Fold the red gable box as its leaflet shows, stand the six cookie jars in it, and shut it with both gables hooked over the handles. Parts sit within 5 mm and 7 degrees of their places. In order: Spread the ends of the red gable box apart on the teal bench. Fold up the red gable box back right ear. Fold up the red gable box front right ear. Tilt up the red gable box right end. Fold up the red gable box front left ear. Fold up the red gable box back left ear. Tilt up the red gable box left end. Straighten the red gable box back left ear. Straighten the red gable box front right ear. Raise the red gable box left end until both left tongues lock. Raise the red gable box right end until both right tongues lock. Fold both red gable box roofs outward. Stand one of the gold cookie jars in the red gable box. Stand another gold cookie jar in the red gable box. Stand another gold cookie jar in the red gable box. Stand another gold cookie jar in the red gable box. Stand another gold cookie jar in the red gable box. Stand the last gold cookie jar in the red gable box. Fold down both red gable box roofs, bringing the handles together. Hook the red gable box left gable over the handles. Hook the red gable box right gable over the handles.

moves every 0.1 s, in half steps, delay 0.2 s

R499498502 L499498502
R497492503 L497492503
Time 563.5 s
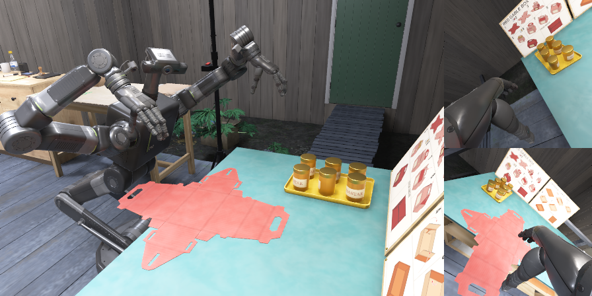C524 R441582472500600500591500458096t515488623i521606624m504606625r487607622l472604602e354574463 L539579556500600500409500541096t515512623i521394624m504394625r487393622l472396602e511568636

R495482504499500498500e496484501 L495480504499500498500e504500493
R493468506e491466505 L493464506e503494489
R493456506e487448506 L493452506e499480490
R495448506e486434510 L495446506e493470490
R497438503e485424515 L497438505499500498500e490462486
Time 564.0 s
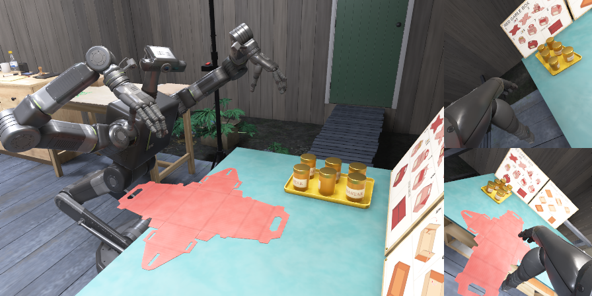C524 R441579472501600500591499458096t515488623i521606624m504606625r487607622l472604602e353572464 L539576556501600500409501541096t515512623i521394624m504394625r487393622l472396602e511567635

R499440502499500498500e487426514 L499440502e490462486
R499442502e487430512 L499444502e488462489
R499448502e488432510 L501450502e487460491
R499448502e488430510 L499452502e486458494
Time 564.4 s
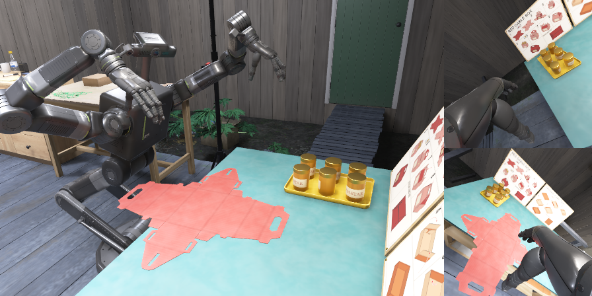C524 R440568473501600500591499458096t515488623i521606624m504606625r487607622l472604602e350558466 L538564557502600500409502542096t515512623i521394624m504394625r487393622l472396602e509560633

R501450502e488430510 L499450502e484456494
R501450504e490432509 L499452502e486458494
R501450502e491432511 L501452502e485458492
R501450502e493434510 L502452501e485458492
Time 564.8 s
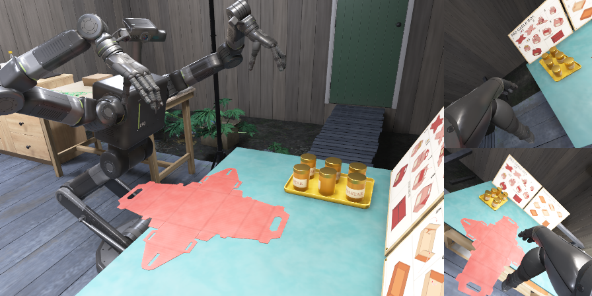C524 R440559473501600500591499458096t515488623i521606624m504606625r487607622l472604602e348545468 L538555557502600500409502541096t515512623i521394624m504394625r487393622l472396602e507552632

R501450502e493436510 L502452501e485458492
R501454504500500500500e494440508 L501456504e488462493
R501456502e494440508 L501456502e488464493
R501454502e496440507 L501456502501500502500e487462491
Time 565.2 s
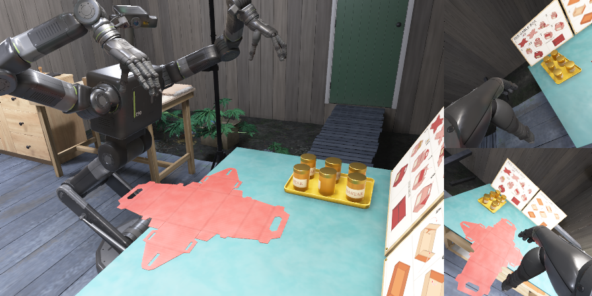C524 R440550472501600500591499458096t515488623i521606624m504606625r487607622l472604602e346533470 L538546557501600500409501541096t515512623i521394624m504394625r487393622l472396602e504544630

R501452502e496440507 L501454502e487460489
R501454502e497442505 L501458504e489464491
R501454502500500500500e497440505 L501456504e491466490
R501456502e497440505 L502458501e491468490
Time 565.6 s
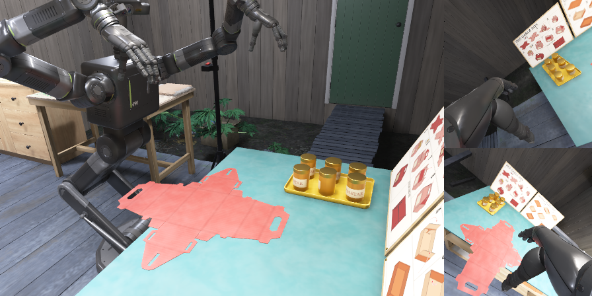C524 R441541472501600500591499459096t515488623i521606624m504606625r487607622l472604602e345521471 L539538557501600500409501541096t515512623i521394624m504394625r487393622l472396602e501537628

R503464503e497444503 L502466501e493472490
R503476503501500502500e499460502 L502478501e497486488
Re502480499 L502490501e499502488
R501496502 L502500501501500502500
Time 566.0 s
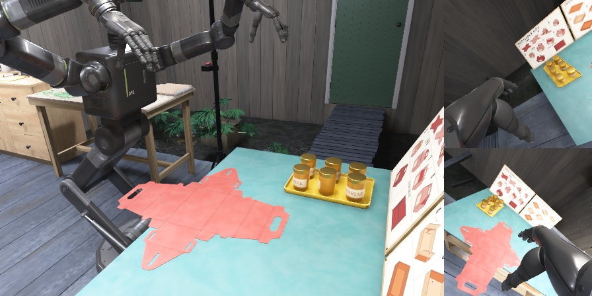C524 R441534472501600500591499459096t515488623i521606624m504606625r487607622l472604602e344510472 L539530556501600500409500541096t515512623i521394624m504394625r487393622l472396602e500531626

hold
hold
L497494505
R499496504
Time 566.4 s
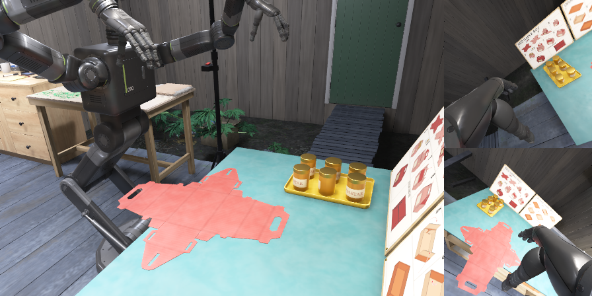C524 R441533472500600500591501458096t515488623i521606624m504606625r487607622l472604602e344508472 L540530556500600500409500541096t515512623i521394624m504394625r487393622l472396602e500531625

B501499497
B506495489
B513488475
B520481461
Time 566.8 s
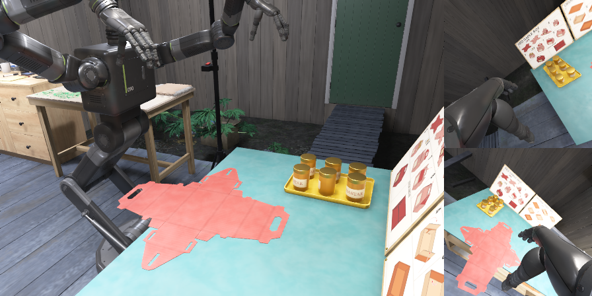C524 R441533472500600500591500458096t515488623i521606624m504606625r487607622l472604602e344507472 L539530556500600500409500542096t515512623i521394624m504394625r487393622l472396602e500531624

R502502491500500500500 B527474447
B532469437
B536464429
B537462424
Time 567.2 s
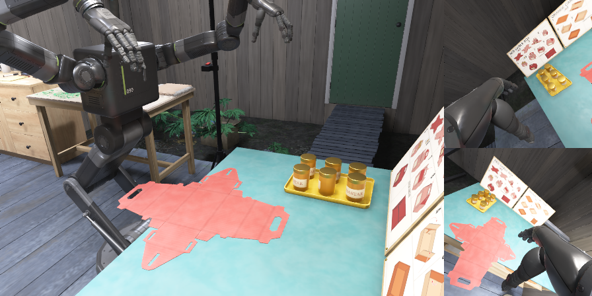C524 R435532462500600500587500451096t515488623i521606624m504606625r487607622l472604602e337508468 L539529538500600500413500549096t515512623i521394624m504394625r487393622l472396602e507531604

B539459420
B538461421
B537462425
B534466431
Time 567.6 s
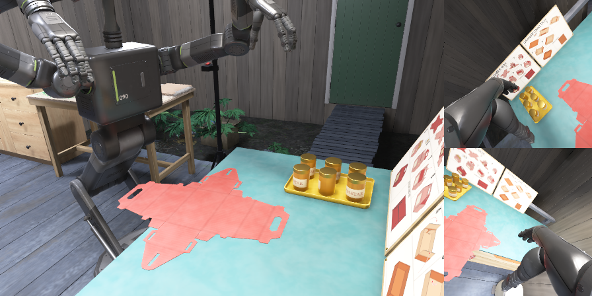C524 R414533435500600500576500435096t515488623i521606624m504606625r487607622l472604602e319508462 L532529488500600500424500565096t515512623i521394624m504394625r487393622l472396602e514531559

B530470441
B524477451
B517483465
B510490479
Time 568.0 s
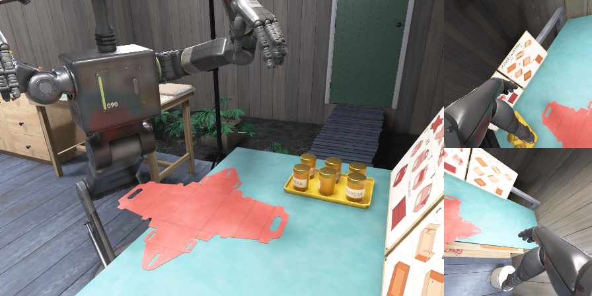C524 R389533413500600500560500420096t515488623i521606624m504606625r487607622l472604602e302508460 L515530440500600501439499580096t515512623i521394624m504394625r487393622l472396602e513531517

hold
hold
L502496508498500501500
hold
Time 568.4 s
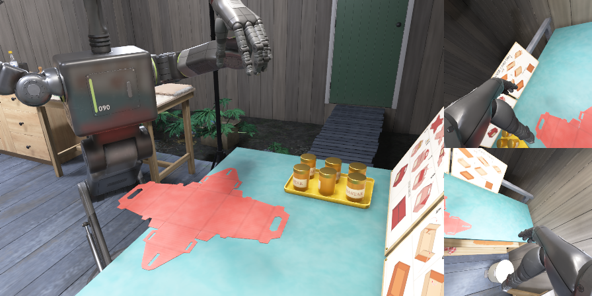C524 R376533406500600500553500415096t515488623i521606624m504606625r487607622l472604602e296507461 L504530422500600501447499585096t515512623i521394624m504394625r487393622l472396602e510531502

hold
R499500496 L497500497
hold
hold
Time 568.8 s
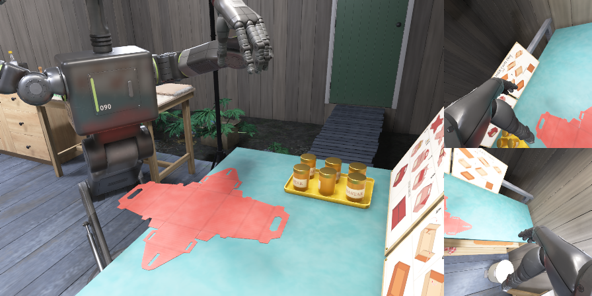C524 R377532407500600500553500415096t515488623i521606624m504606625r487607622l472604602e296507460 L505529424500600500447500585096t515512623i521394624m504394625r487393622l472396602e509531502

hold
hold
hold
hold
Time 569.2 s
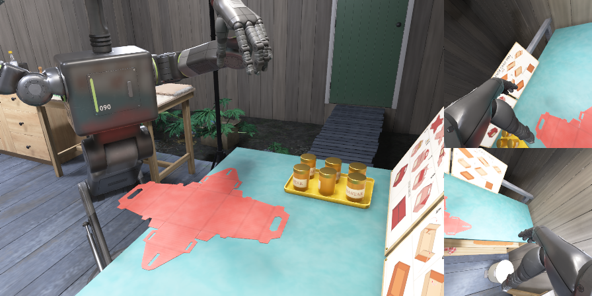C524 R377533407500600500553500415096t515488623i521606624m504606625r487607622l472604602e296507460 L505530423500600500447500585096t515512623i521394624m504394625r487393622l472396602e509531502

Li499500500m500513500r500505501
Li497500500m500539491r500528499l501515506
Li495500500m501556468r501560478l505546502
Li495500500m502545454r502557452l507562477
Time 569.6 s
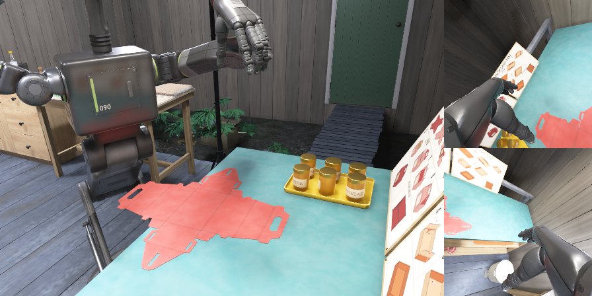C524 R377533407500600500553500415096t515488623i521606624m504606625r487607622l472604602e296507460 L505530423500600500447500585096t515512623i520394624m504403625r488397622l472396603e509531502

Lm502521461r504531448l506545454
Lr502506468l503516461
Lr500500489l500501479
Ll501499494
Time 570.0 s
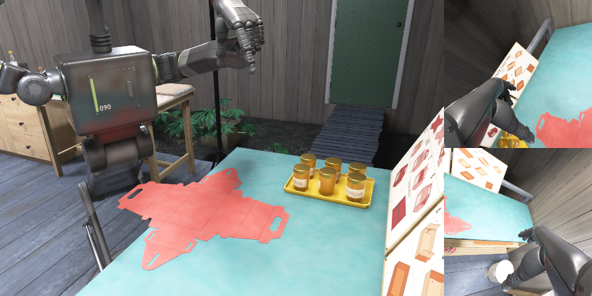C524 R377533407500600500553500415096t515488623i521606624m504606625r487607622l472604602e296507460 L505530423500600500447500585072t515512623i515395624m506456581r490460577l478461581e509531502

Ll501499497
Ll501500499
Ll500500499
Ri499500500m500491500r500498500
Ri497500500m500470494r500475500l501490505
Ri495500500m501448474r501445484l504460505
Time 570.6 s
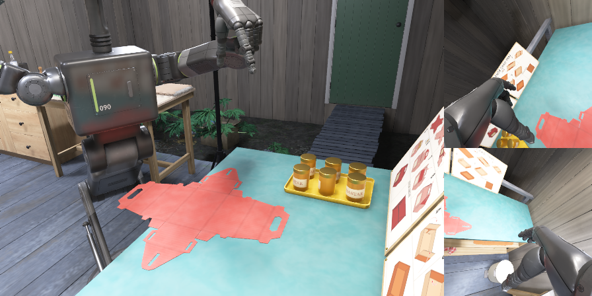C524 R377533407500600500553500415096t515488623i521606624m504606625r487607622l472604602e296507460 L505529423500600500447500585072t515512623i515395624m506457575r490460566l479461560e509531502

Ri495500500m502451454r502442458l507438483
Rm502472458r502464448l506450456
Rr501489464l503478457
Rr501499485l500499478
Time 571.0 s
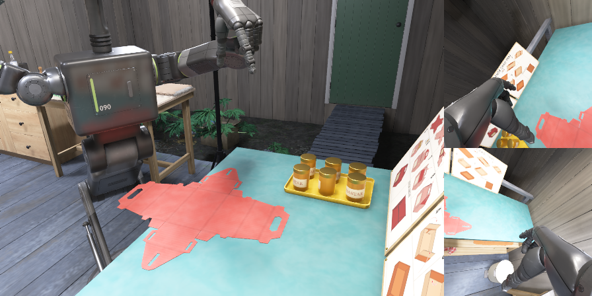C524 R377533407500600500553500415080t515488623i517605624m505561608r488562613l475575609e296507460 L505530423500600500447500585072t515512623i515395624m506457575r490460566l479461560e509531502

Rl500500494
Rl501500498
Rr500500499l501500498
hold
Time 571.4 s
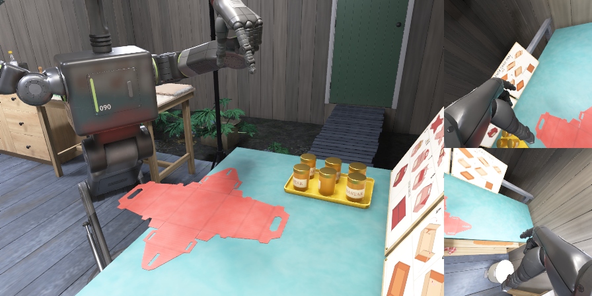C524 R377533407500600500553500415072t515488623i515605624m506544575r490540567l479538563e296507460 L505530423500600500447500585072t515512623i515395624m506457575r490460566l479461560e509531502

Rl500500498
R503498503501500498500
R508500506504502491500
R518502512510504483500
R528504517516506470500e489516499
R535502521524508460500e485522500
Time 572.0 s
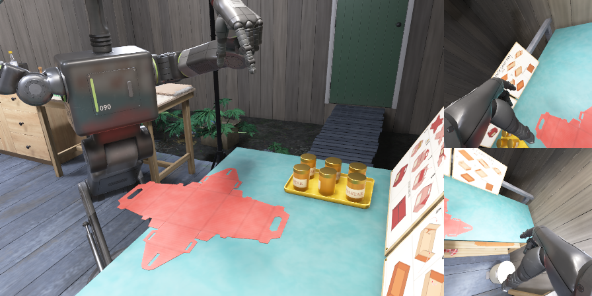C524 R378533407504600502552500415072t515488623i515605624m506544575r490540566l479539560e296508460 L505530423500600500447500585072t515512623i515395624m506457575r490460566l479461560e509531502

R545500525531512449500e481530499
R553494531541514440500e479540493
R557482533549518432500e478548490
R560468535561520422500e476558488
